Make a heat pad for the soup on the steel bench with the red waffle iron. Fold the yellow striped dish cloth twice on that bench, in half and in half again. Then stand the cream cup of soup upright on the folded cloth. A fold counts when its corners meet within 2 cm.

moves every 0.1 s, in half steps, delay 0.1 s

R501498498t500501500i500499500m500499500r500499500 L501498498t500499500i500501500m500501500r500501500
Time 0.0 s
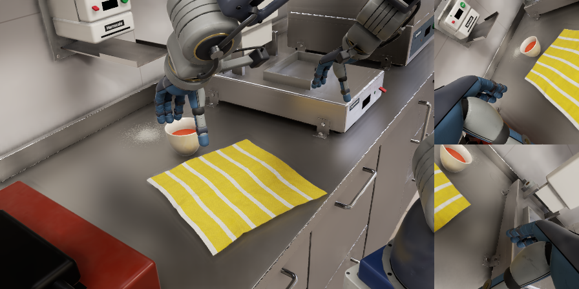C531 R559601473500600500449500586081t513490603i518589604m503590605r489590602e608495408 L485578396500600500551500414081t513510603i518411604m503411605r489410602e564490356

R498504492t500512501i500488501m500488500r500488500 L504508500t500489501i500512501m500512500r500512500
R492510479t500512501i500486501 L510522503t500488501i500514501r500512500
R483520462500498500500t500514500i500487500m500488500r500489500 L515544509500498500500t500486500i500513500m500512500r500511500
R472532442t500512500i500489500m500488500r500489500 L521566512t500488500i500511500m500512500r500512500
R466540429502498501500t500506500i500495500m500489500r500489500 L527582518502498501500t500498500i500501500m500501500r500508500
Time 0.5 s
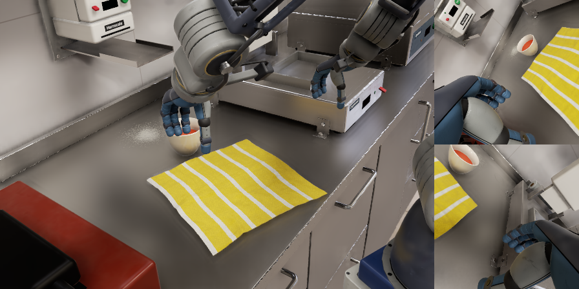C531 R556605467500600500448500585057t513504604i518573605m503576605r490576602e608495409 L487585397500600500552500415058t513496604i518427605m503424605r489423602e562491357

R462544422502496501500t500506500i500495500m500495500r500495500 L530590520502496501500t500487500i500508500m500505500r500507500
R462544422t500502500i500499500m500500499r500497500 L529590517t500495500i500504500m500505500
R465540426500498500500t501512499i500494499m500498499 L528582516500498500500t501485498i500508499m500506499
R467540430500498500500t500501500i500499500m500499500e458520512 L525580517502498501500t500501500i500500499m500503500r500501500
R464544428499496502500t500499500m500498500 L525586517502498501500i500499500e429532553
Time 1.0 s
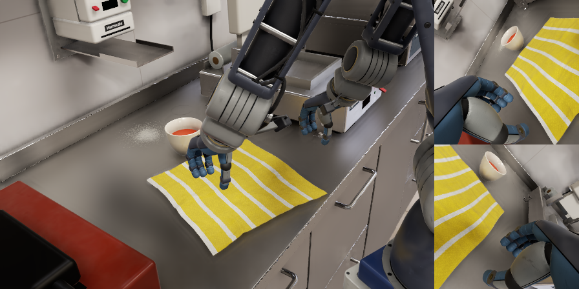C531 R546617447500600501446499584039t513515604i518565605m503568605r490568602e600499412 L494609403500600501554500416036t513482604i518436605m503433605r490432602e548494361

R464552428 L521592515e426542577
R472562442m500499500 L515590509499498502500e432554592
R481566458 L510582503e442558594
R490554478 L505560503e460552579
R498534492 L503536499e477536554
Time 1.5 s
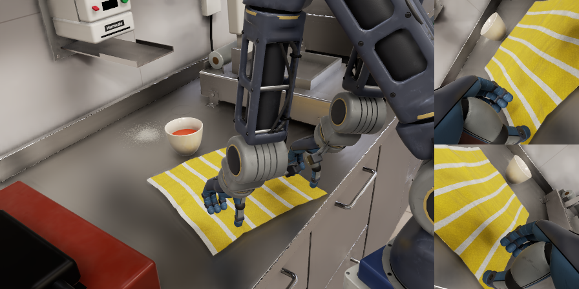C531 R538633432500600500445500583042t513512604i518567605m503566605r490568602e583509417 L499633406500600500555500417042t513487605i518434605m503433605r490433602e530506382

R501514498 L501514498e492518525
R503504499 Le499508506
hold
hold
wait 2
R503496499
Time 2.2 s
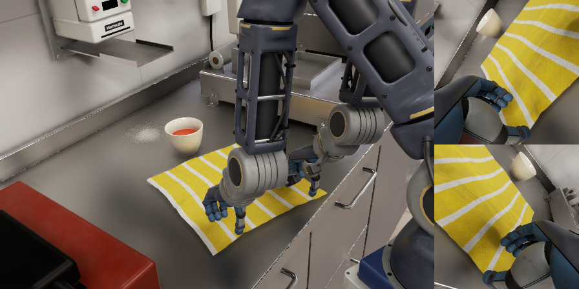C531 R538636432499600500445500583042t513512604i518567605m503566605r490568602e579513419 L498636406500600501555500417042t513487605i518434605m503433605r490433602e527511389

L503496499
hold
hold
R502510497 L501512498e493514519
R502522497 L501524498e488530540
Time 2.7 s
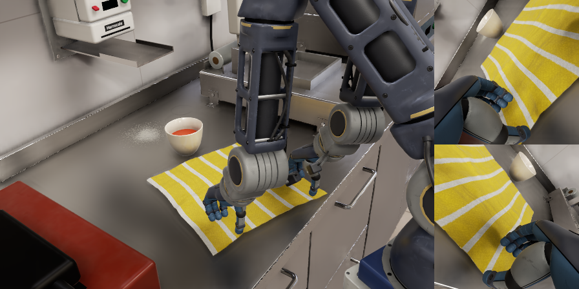C531 R538636432499600500445499583042t513512604i518567605m503566605r490568602e579513419 L499636406500600501555501417042t513487605i518434605m503433605r490433602e527510388

R502528497 L501528498e487532541
R502524497 L503524499e487530534
R504522498 L503522499e490528529
R503520499 L501518498e494526526
L501510498
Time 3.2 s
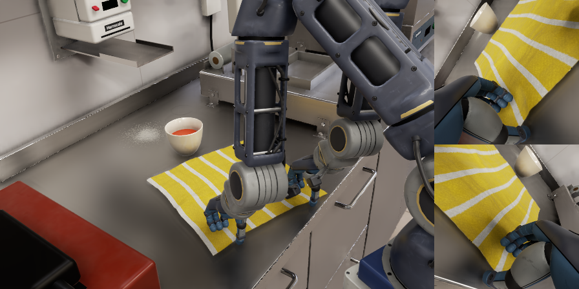C531 R538644431499600500445500583042t513512604i518567605m503566605r490568602e574518422 L499644406500600501555500417042t513487605i518434605m503433605r490433602e524518398

R501504498
R501504498 Li500499500
Rm500501501 Lt500501500
Rt500505500i500495500m500496500r500495500 Lt500495500i500505500m500505500r500505500
R502502501 L500502500i500505500
R499500502t500505500m500495500r500495500 L499500502i500505500m500505500r500505500e506504513
R498500503501500498500t500504500i500495500m500496500r500494500 L500500504t500495500i500505500m500505500r500505500e509506519
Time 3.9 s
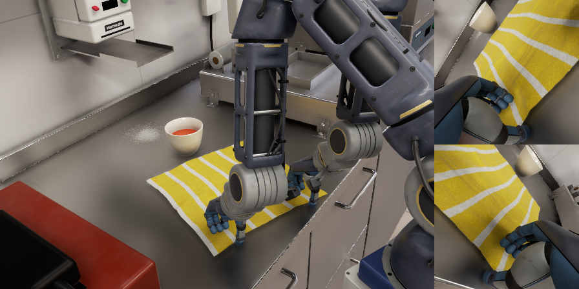C531 R538644432499600500445499583037t513514604i517563605m503563605r490564602e574520423 L498644406500600501555501417037t513486605i518437605m504437605r490436602e524520399

R500500504t500504500i500495500m500496500r500495500 L500500504t500495500i500505500m500505500r500505500e509508519
R500500504t500504500i500496500m500496500r500494500 L498500503t500495500i500504500m500504500r500505500e509508517
R498500503t500504500i500495500m500496500r500494500 L498500503t500495500i500505500m500504500r500506500e507506516
R498500503t500505500i500496500m500496500r500494500 L497500505t500494499i500504500m500504500r500506500e507508516
R498500503t500505500i500496500m500496500r500494500 L497500505t500494499i500505500m500504500r500506500e509508517
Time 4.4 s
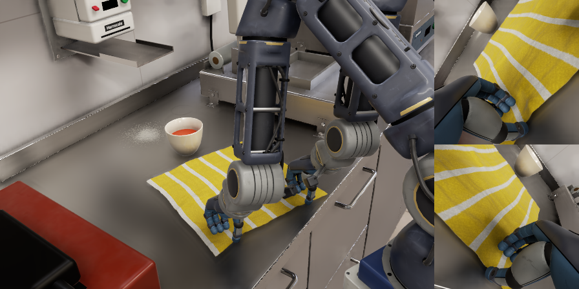C531 R537644433500600501445499583026t513518604i517556605m503557605r490556602e574520423 L498644407500600500555500417025t513481605i518444605m504444605r490444602e527521404

R500500504t500505500i500496500m500496500r500494500 L498500503t500494500i500504500m500504500r500506500e509508517
R499500506t500505500i500496500m500496500r500494500 L498498503i500504500m500504500r500506500e510508515
R497500505t500505500i500496500m500496500r500494500 L498498503t500496500i500504500m500504500r500506500e510508515
R498500503t500506499i500496500m500496500r500494500 L500500504t500495500i500504500m500504500r500506500e508506514
R498500503t500506499i500496500m500496500r500494499 L498498503t500495500i500504500m500504500r500506500e504504509
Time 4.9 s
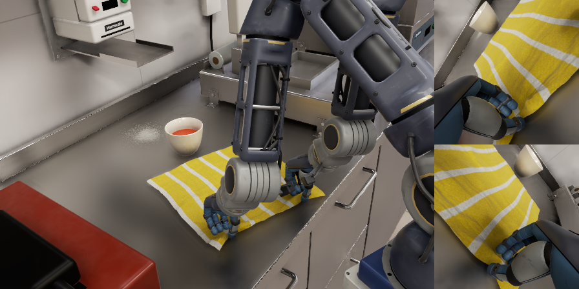C531 R536644434500600501445499583014t513524605i517550605m503551605r489546603e574520423 L496644409500600501555500417011t513474605i518451605m504450605r490453603e529523408

R499500506t500506500i500495500m500496500r500494499 L498498503t500495500i500504500m500504500r500506499e502502504
Ri500496500m500496500 L498500503t500494500i500505500m500505500r500505499
R499498502t500504500i500496500m500496500 Lt500494500i500505500m500505500
Rt500505500i500496500m500496501 L501500503t500493499i500505499m500505500
Rt500506500i500495499m500495500 L502500501t500496499i500506498m500506500
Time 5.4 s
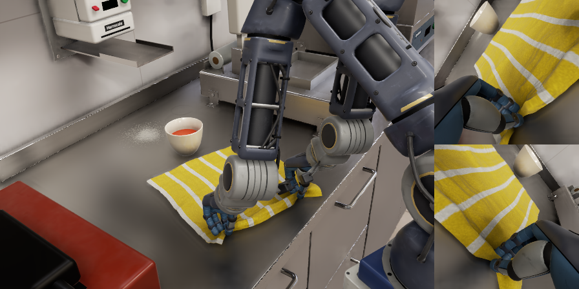C531 R535644436500600501445499583001t513530605i517544605m503545605r489539602e574520424 L496644410500600501555500417001t513470606i518456606m504456606r489461602e530523409

Rt500507500m500495500 Lt500492498i500504499m500502499
Rt500506498i500497499m500498499 Lt500486496i499506498m500502498
Rt501513496i499492497m500496498 Lt501480493i498509496m500503497
Rt501519493i499489496m500494497 Lt501479492i498510496m500505497
Rt502521492i499489495
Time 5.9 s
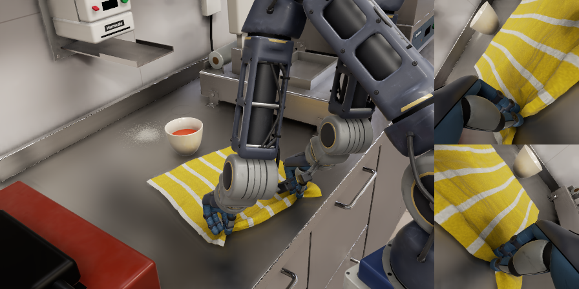C531 R535644436500600501445499583000t512531606i518542606m503542606r489538602e574520424 L496643410500600501555500417000t513469606i518457606m503458606r489462602e530523409

Rm501494497
hold
hold
R501490503 L497490501
R498478508 L494478506
